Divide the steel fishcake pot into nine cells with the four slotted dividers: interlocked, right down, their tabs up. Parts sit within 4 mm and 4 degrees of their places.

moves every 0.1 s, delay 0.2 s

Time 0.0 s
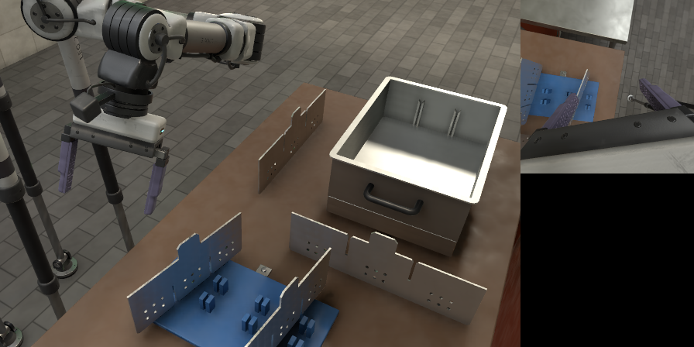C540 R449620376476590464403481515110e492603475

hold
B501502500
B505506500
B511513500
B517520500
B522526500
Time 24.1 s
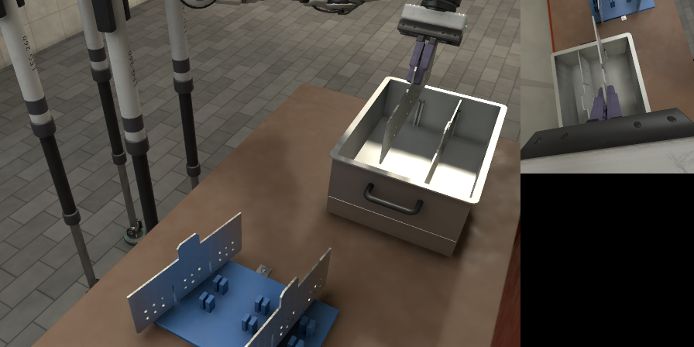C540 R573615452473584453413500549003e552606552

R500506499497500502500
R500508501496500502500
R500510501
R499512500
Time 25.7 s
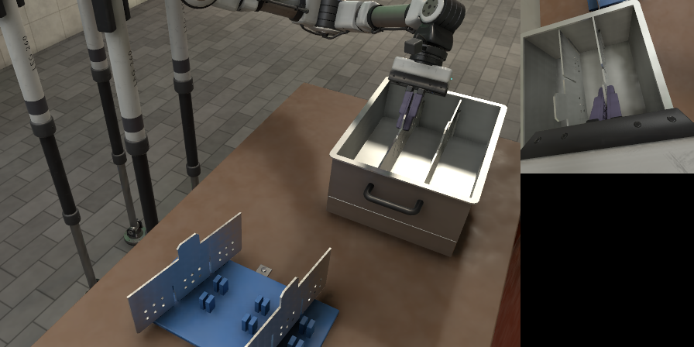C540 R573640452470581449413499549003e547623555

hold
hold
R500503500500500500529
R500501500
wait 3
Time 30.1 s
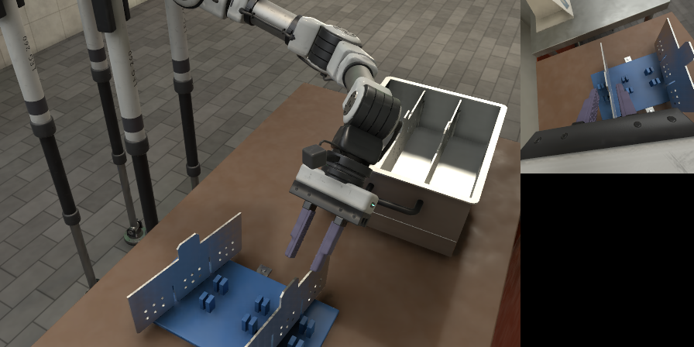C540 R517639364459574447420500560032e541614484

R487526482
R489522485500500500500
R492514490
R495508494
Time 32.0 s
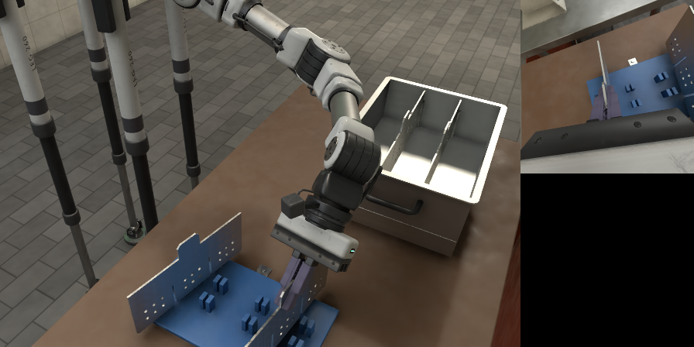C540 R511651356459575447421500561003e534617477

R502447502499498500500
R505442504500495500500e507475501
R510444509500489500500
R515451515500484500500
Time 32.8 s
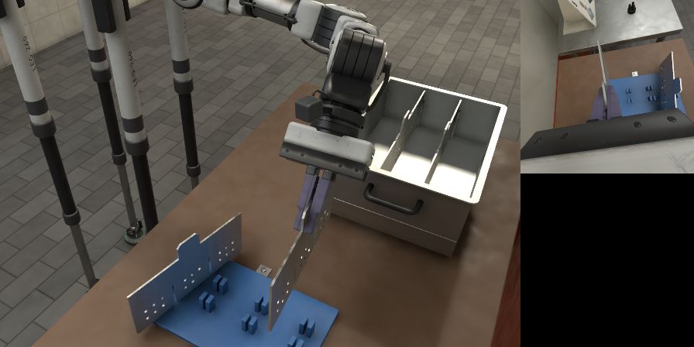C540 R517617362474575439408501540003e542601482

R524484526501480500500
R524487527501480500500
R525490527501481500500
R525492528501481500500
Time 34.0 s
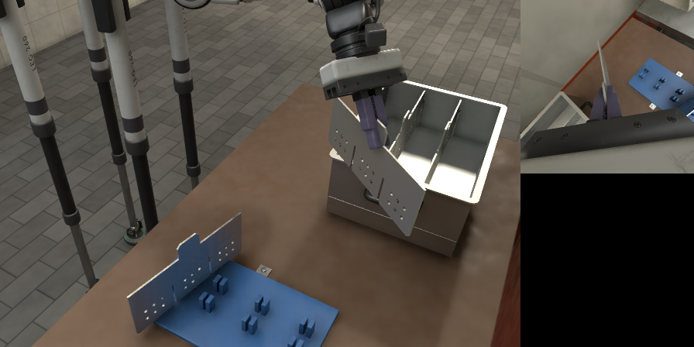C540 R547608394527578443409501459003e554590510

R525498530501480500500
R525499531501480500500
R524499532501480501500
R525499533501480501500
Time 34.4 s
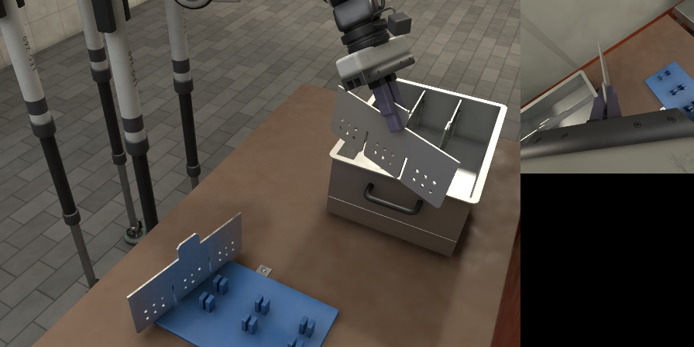C540 R557608406541579453424501435003e555588517

R529498537501481501500
R533498541500483500500
R533498543500488500500
R530499539500494500500
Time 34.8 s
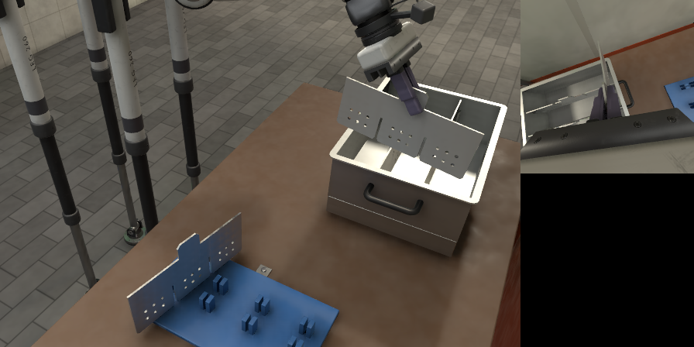C540 R568608420550580467444501417003e555586523

R523500530
R516501520500499500500
R508502511
R504502506
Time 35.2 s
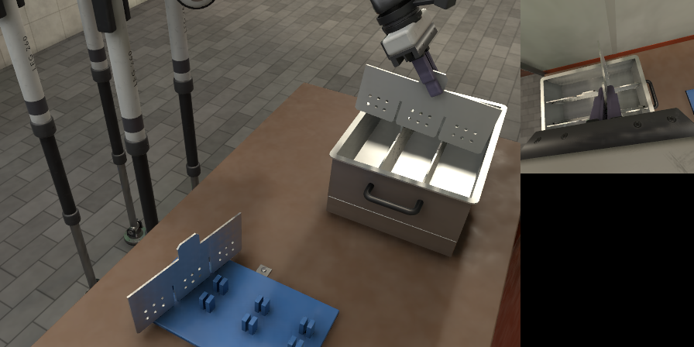C540 R579608434553580471451501413003e556587536

hold
hold
hold
R499505500501500501500
R499511500
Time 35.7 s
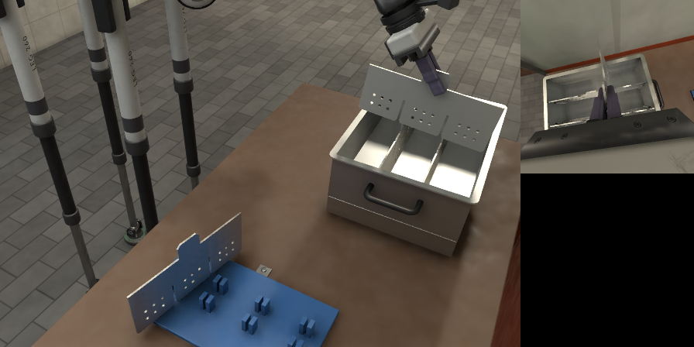C540 R581609436553580471451501413003e555588540

R499516500
R500514500
R503510499
R506507498
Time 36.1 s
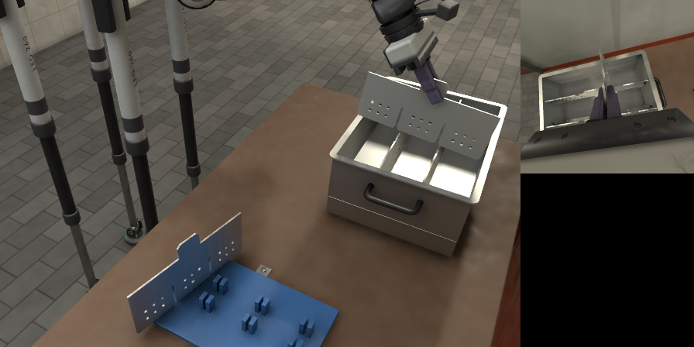C540 R581614436552580472451501413003e555590540

R504505498499500498500
R499506500497500495500
R497508501496500494500
R497511502497500495500
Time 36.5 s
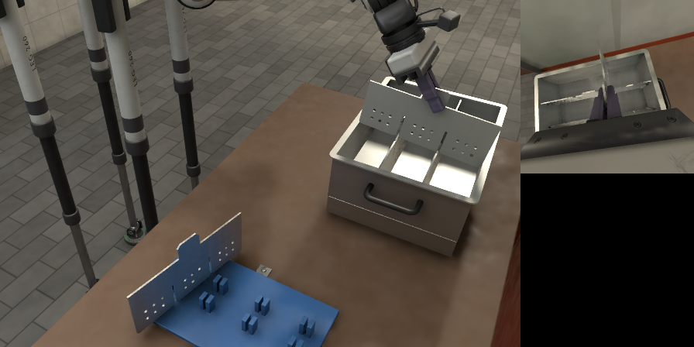C540 R582618435553580471451501413003e555592540

R497514502498500497500
R497516502
R498516502
R498517501
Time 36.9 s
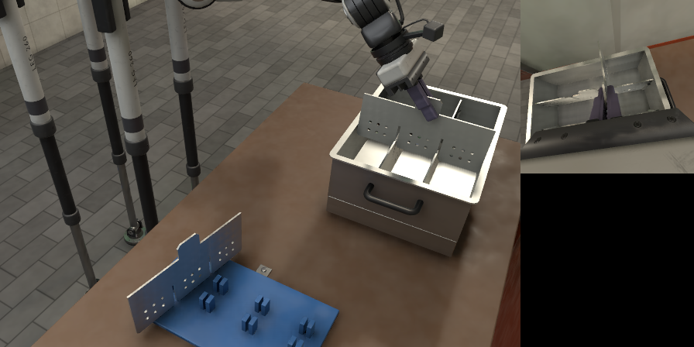C540 R581623436558575468451501413003e555595543

R498516501
R498516500
R498519501500500500500
R499522501
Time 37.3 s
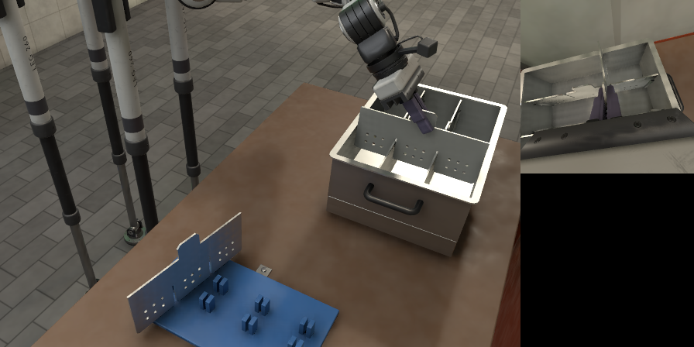C540 R580630436559575468451501413003e555599544

R499522501
R499518501
R499512501
R499508501
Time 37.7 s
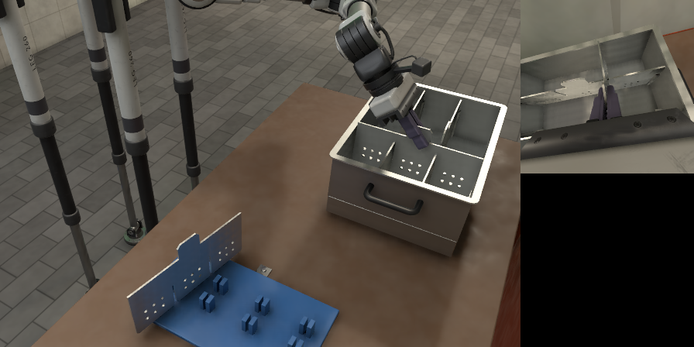C540 R580639436559574468451501413003e554604545

R499504501
R499503501
hold
hold
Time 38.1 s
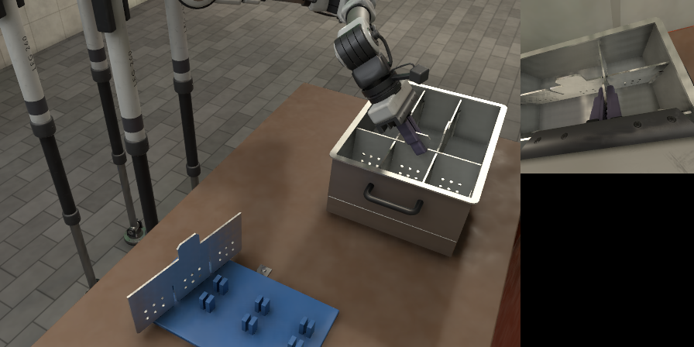C540 R580642436559574468451501413003e554606545

R500503500501500501529
R500502500
R500501500
hold
hold
R500500500500500500500
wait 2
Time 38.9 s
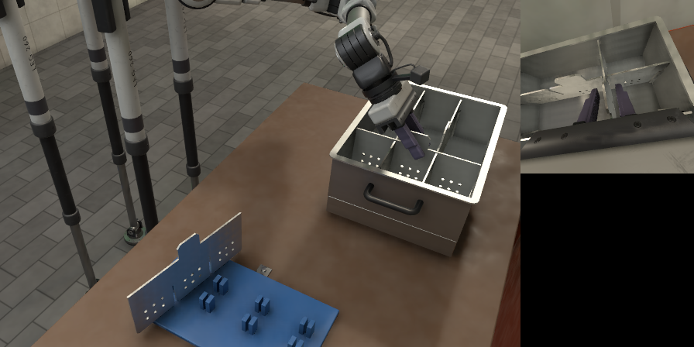C540 R580642436558575468451501413032e554606544

hold
R498494502
R495487503
R490473505
R483464504500501500500
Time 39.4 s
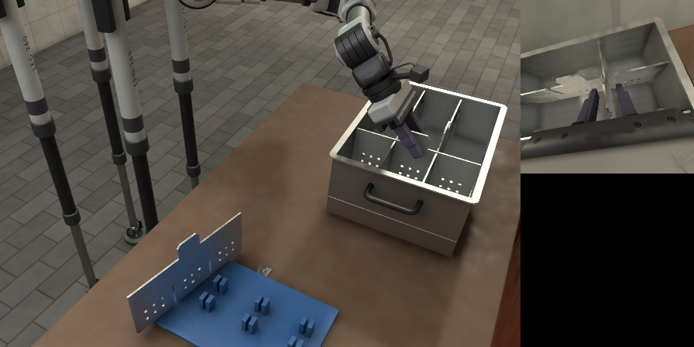C540 R580641437559574468451501413032e554606545

R470465496500505500500
R458475485500510500500
R455487478500516500500
R459495477500519500500
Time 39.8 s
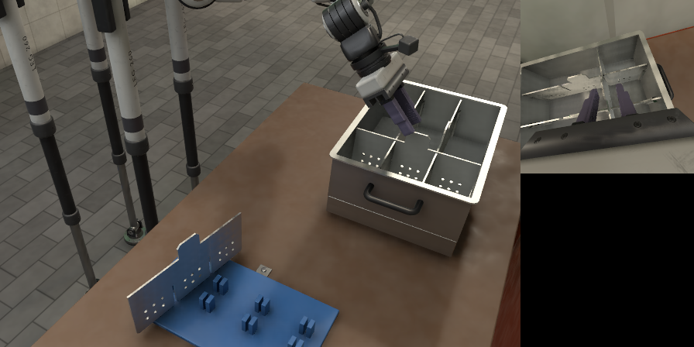C540 R571628436557574465447501415032e554600545

R464500478500521501500
R466502479500521501500
R467503480500521500500
R467503480500521500500
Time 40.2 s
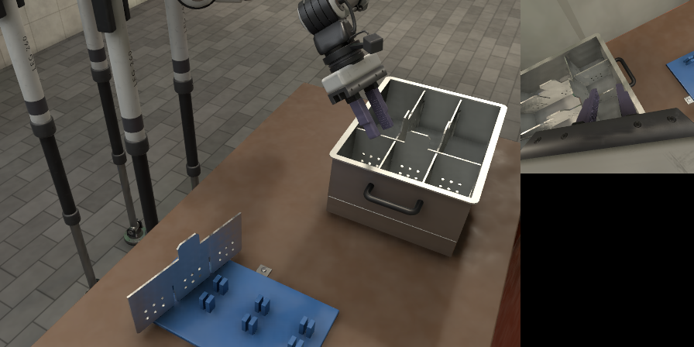C540 R555626428546575452427501431032e555599540

R467503480500521500500
R468503481500521501500
R467503482500522501500
R468503482500521500500
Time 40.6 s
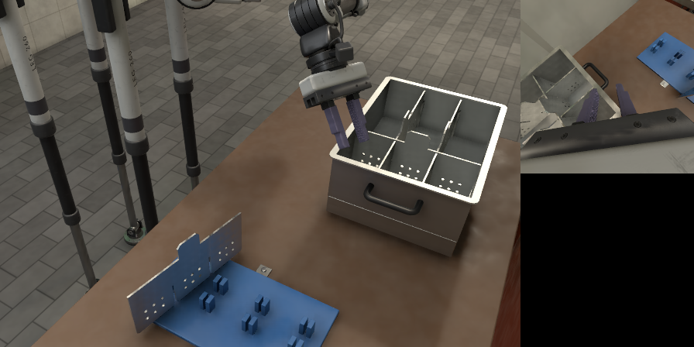C540 R542627420531575441411501455032e555600537

R467503481500521500500
R467503481501521500500
R467502482500521500500
R467502483500521500500
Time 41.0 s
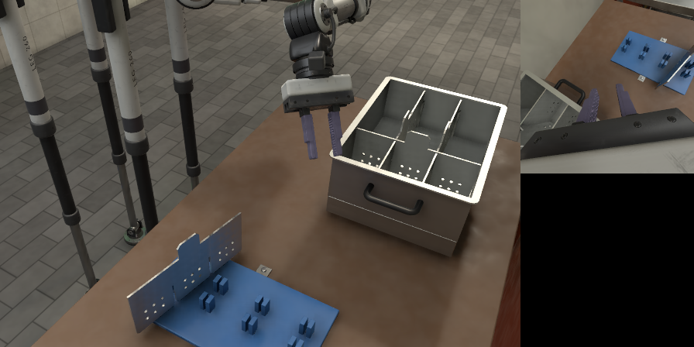C540 R529629412512575435401500483032e555602533

R467503483500521501500
R467503483500521501500
R467503483500521500500
R467503484500521500500
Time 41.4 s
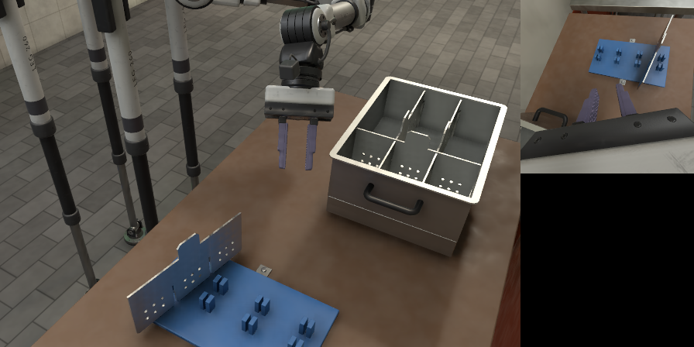C540 R515630405492576435401500512032e555603526

R467503484500521500500
R467504484500521500500e494508471
R465505483501521500500
R463507481501521500500
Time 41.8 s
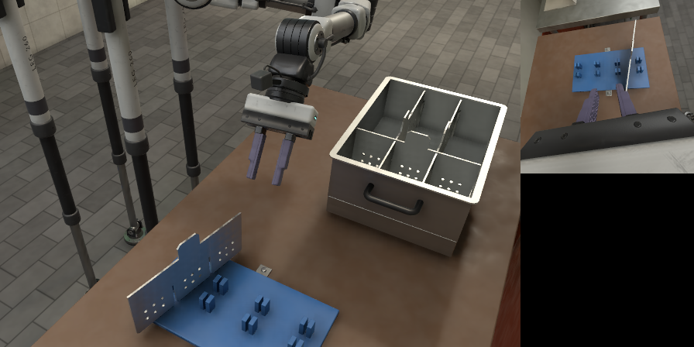C540 R502631399474576440408500540032e554604516

R461510478500518500500
R460513477500514500500
R468514481500508500500
R479513486
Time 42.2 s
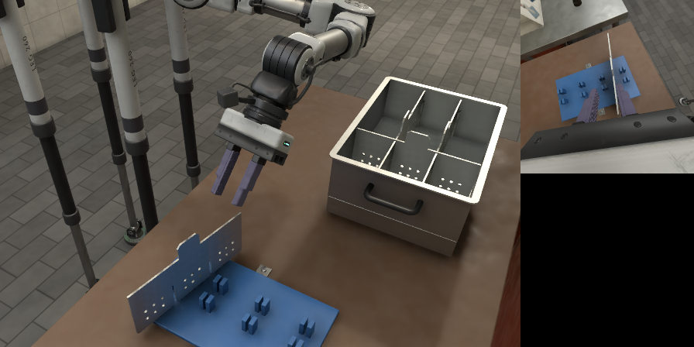C540 R487634391459576450422500563032e550606502

R490510492
R495507496
R499503499
hold
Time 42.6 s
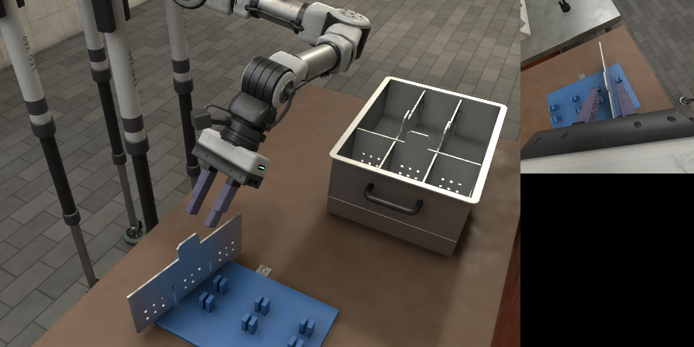C540 R479639386457576452426500567032e546608493

hold
hold
R498504497
R496509494
R491518489
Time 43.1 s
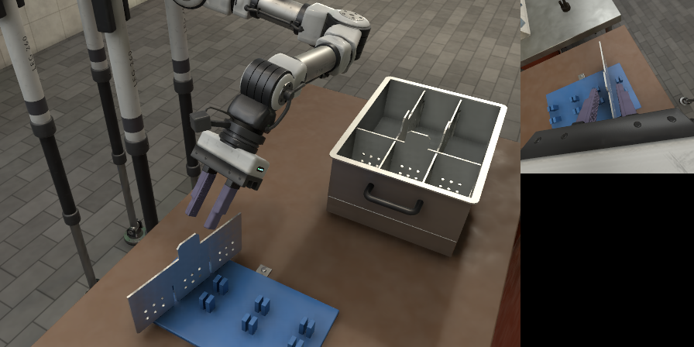C540 R479639385457576452425500567032e546609493

R488524486
R487525485499500500500
R489520487
R493514491
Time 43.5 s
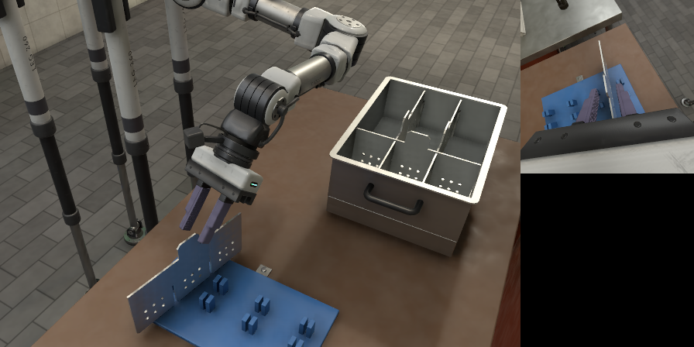C540 R476646382457576452425500567032e544611489

R495508494500500500500
hold
hold
hold
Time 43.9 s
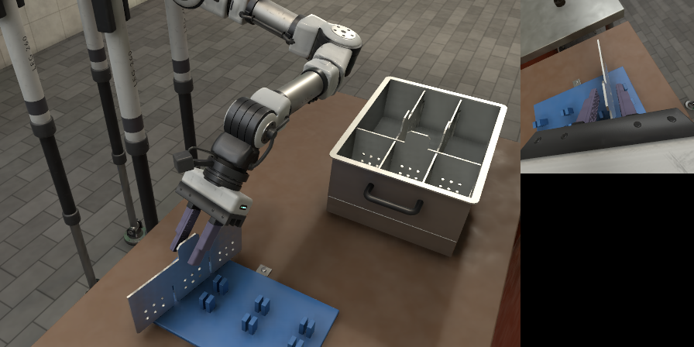C540 R473652378456576451425500567032e541614485

R500500500500500500468
hold
hold
hold
hold
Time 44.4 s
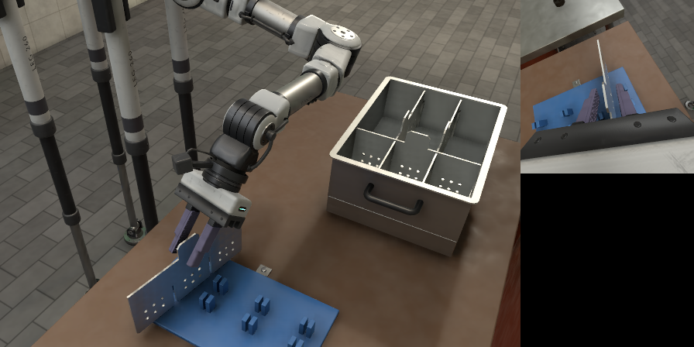C540 R472652377456576451426500567026e541614485

hold
R500499500
R500494500
R500486500
R500471500
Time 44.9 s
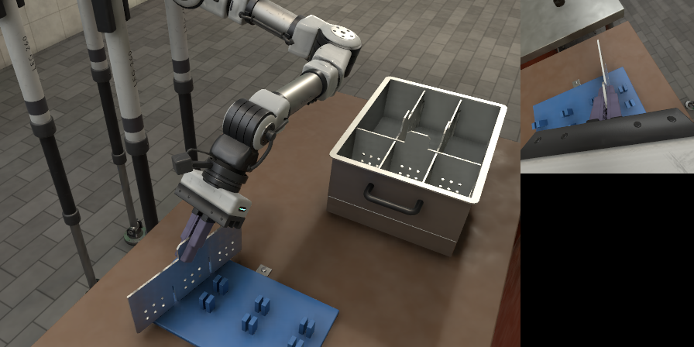C540 R472652377456576451426500567003e541614485

R500458501
R502446502500499500500
R506440504500497500500
R513440508499492500500
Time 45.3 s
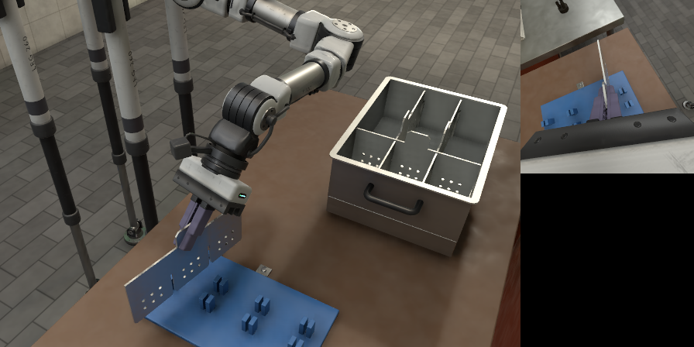C540 R472643377457576452425500567003e542609484

R520444513499488500500e510472514
R528452518500484500500e513473522
R534460521501482499500e513474526
R538471523501480499500e514476532
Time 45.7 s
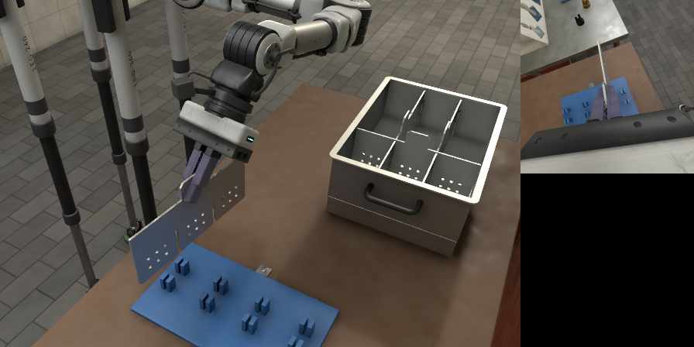C540 R477620380462576448419500559003e545596486

R540476524500480500500e513482534
R542483526501479500500
R543487528501479500500
R543492529501480499500
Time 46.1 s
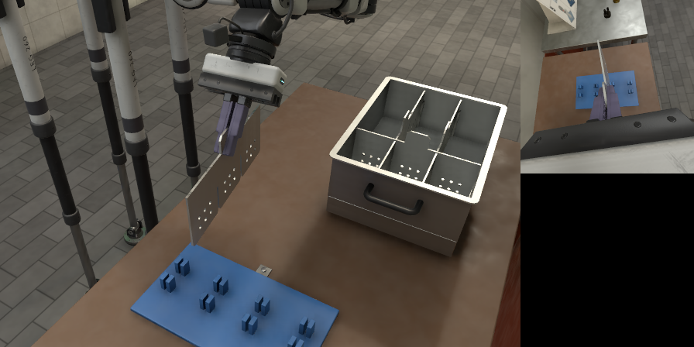C540 R491607389477577440407500536003e550587498

R543494529501480500500
R544497529501480500500
R544498529501479500500
R544499529501479500500
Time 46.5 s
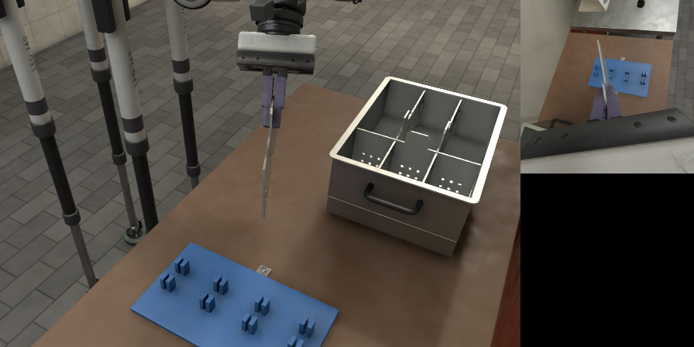C540 R509604400495578438400500508003e554582513

R543499530501479500500
R544499530501480500500
R543499531501480500500
R543498531501479500500
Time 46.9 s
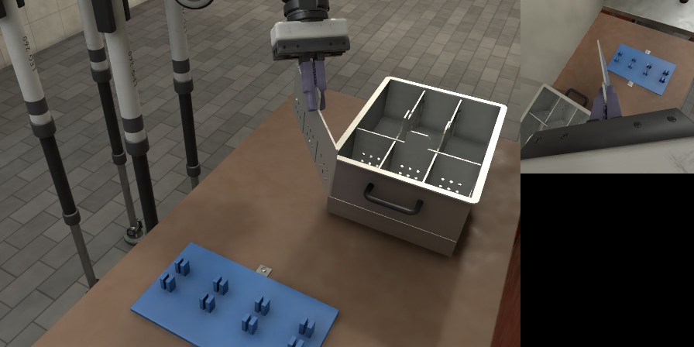C540 R526604412513579440402500479003e555580527

R543499531501479500500
R543499530501479500500
R543499531501480500500
R542498531501480501500
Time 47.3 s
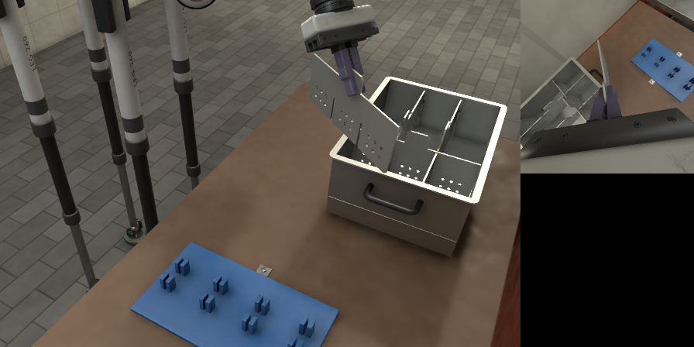C540 R544604424530579447412501452003e554578539

R543499532501479501500
R544499533501479501500
R546499535501481500500e496502518
R548498536501484500500e495503522
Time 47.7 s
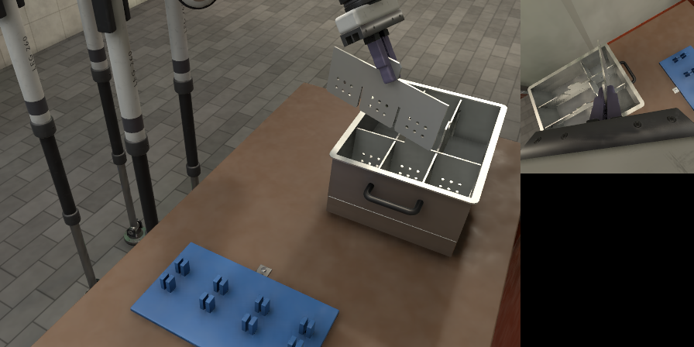C540 R561604436543581459430501429003e553576547

R548500536500487500500
R546503534500491500500
R541506530
R530509522500498500500
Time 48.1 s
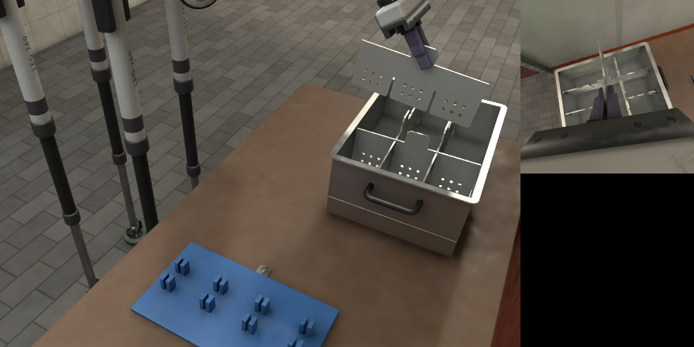C540 R580604451551581471448502415003e551577556

R518511514
R507509506
R502505502
hold
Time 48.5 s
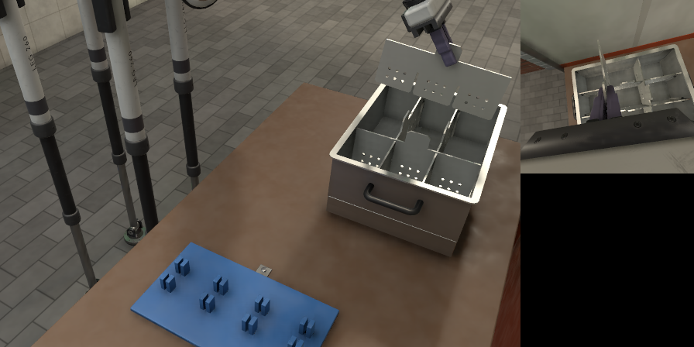C540 R593608460552581473452501412003e549581563

R499499500
hold
hold
R500503500500501501500
R500508499
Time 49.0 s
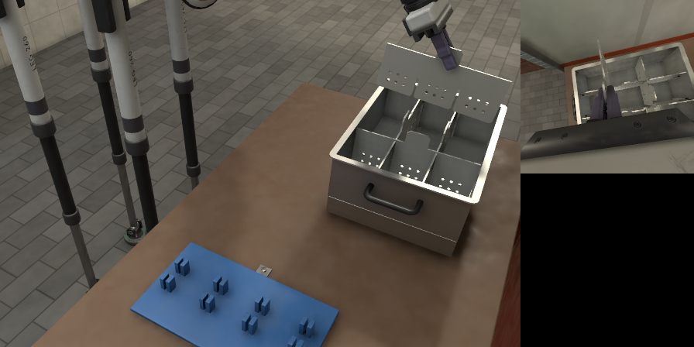C540 R594610460552581473452501412003e549582563

R500513499
R499514499
R502511499
R505507498
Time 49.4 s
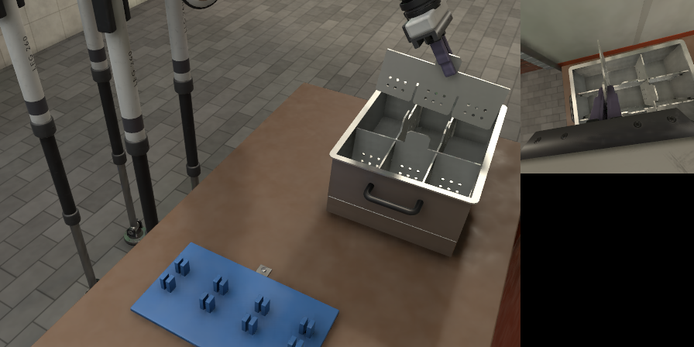C540 R594614460551582472451501413003e549584564

R504504498498500498500
R499506500497500495500
R497508502497500494500
R497511502498500495500
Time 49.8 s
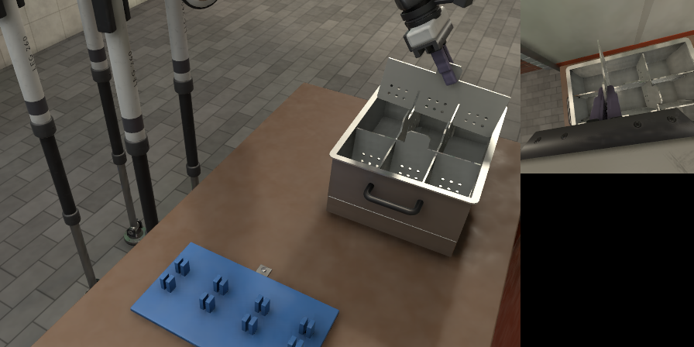C540 R595618459552581471451501413003e549586563

R497514501498500497500
R497516501
R498516502
R498516502
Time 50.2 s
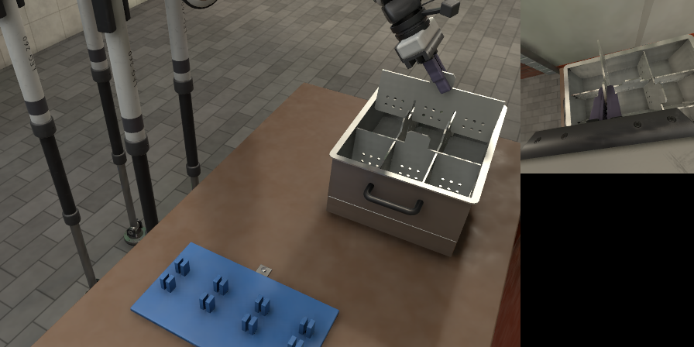C540 R594623460557576469451501413003e548590566

R498516501
R499516500
R499519500
R499521501
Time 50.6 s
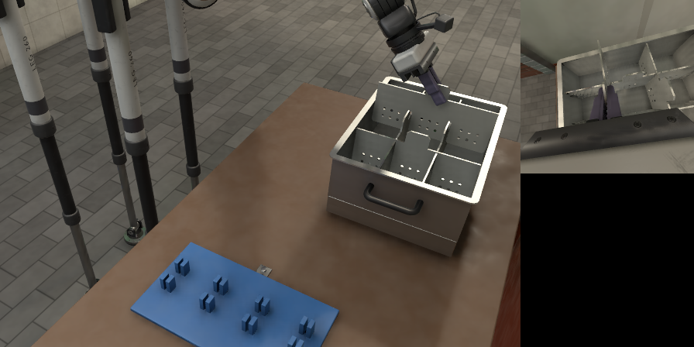C540 R593630460557576469451501413003e548594568

R499521501
R499518501
R499513500500500500500
R499508500
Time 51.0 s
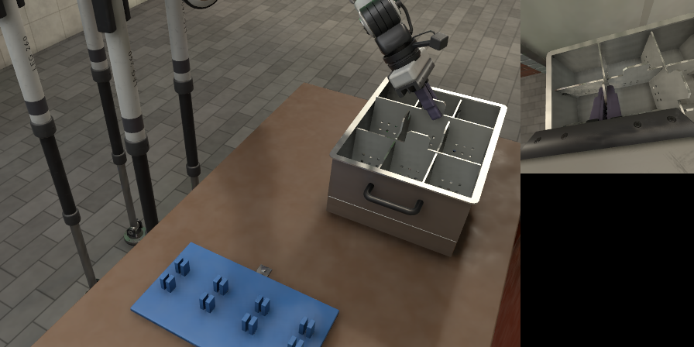C540 R593639460557576469451501413003e547599568

R499504500
hold
hold
R499502500500500501529
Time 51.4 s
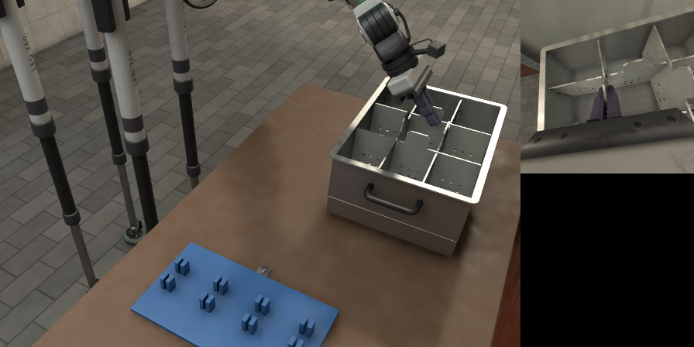C540 R593641460557576469451501413003e547601568

R499501500
hold
hold
hold
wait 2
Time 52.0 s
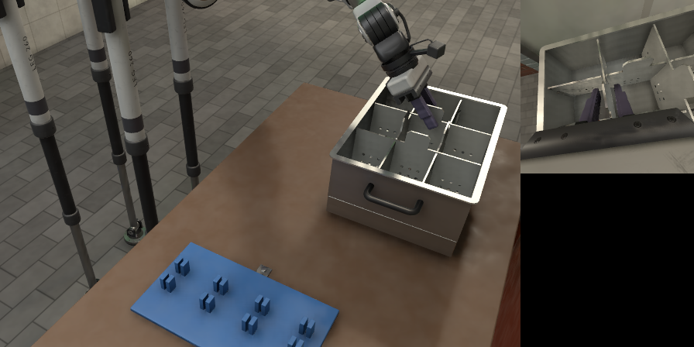C540 R593642460557576468451501413032e547601568

hold
R498495501500500500534
R496489502
R493478505
R490469507
R485459509
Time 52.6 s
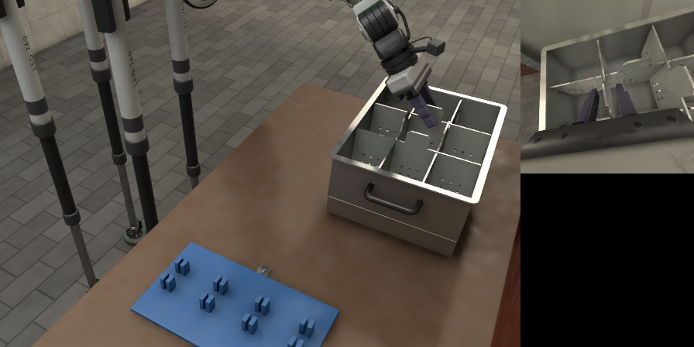C540 R592640461557576468451500413032e547600569

R479456511
R473457515
R467463519
R462470521
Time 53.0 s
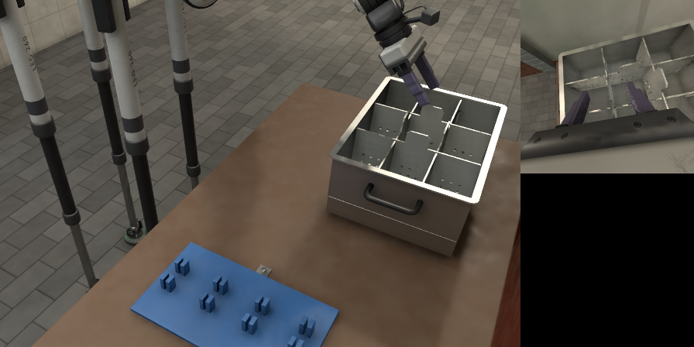C540 R587625464557576468451500413066e546593572

R459476522
R461481521
R467485518
R477490513
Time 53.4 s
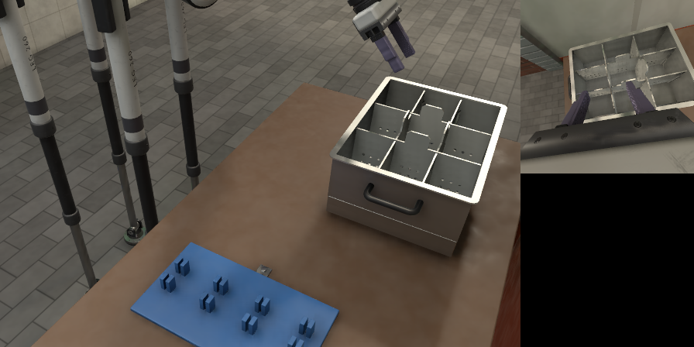C540 R572612472557576468451500413066e541586579

R485494508501500501500
R493497504
hold
hold
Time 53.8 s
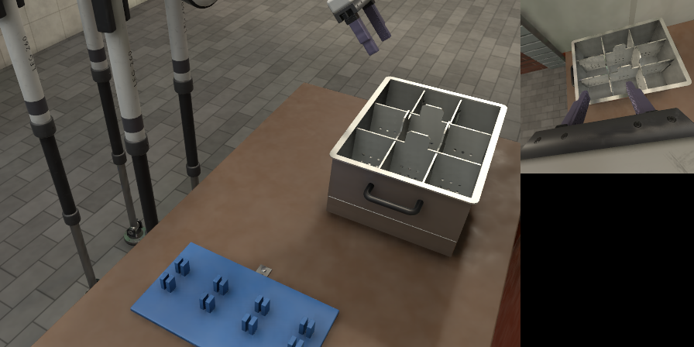C540 R562607478557576469451500413066e538583584

hold
hold
hold
hold
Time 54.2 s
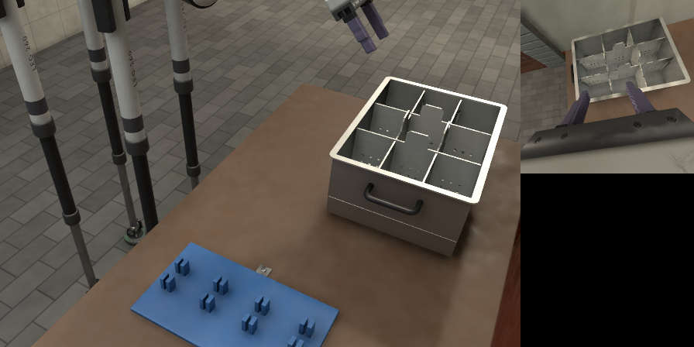C540 R561607478556576469451501413066e537583584

hold
hold
hold
hold
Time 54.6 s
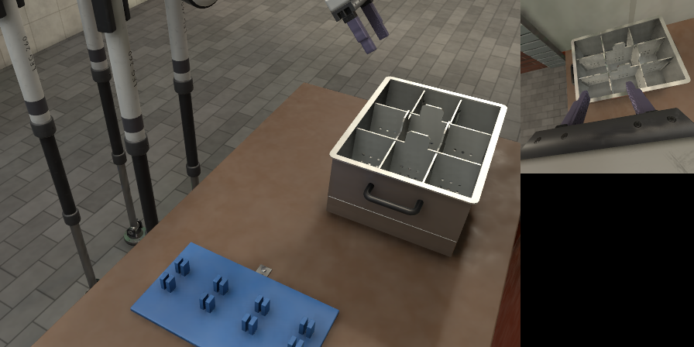C540 R561607478556576469451501413066e537583584

done
